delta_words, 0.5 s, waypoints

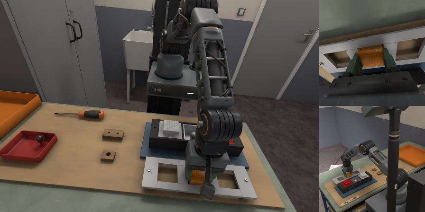R 147 412 258, 0 100 0, -100 0 6, 53. Base. Camera 461, 5 58 81, 100 -8 0

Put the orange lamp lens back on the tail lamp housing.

R right 1 up 77 away 17 close 8 B500500500
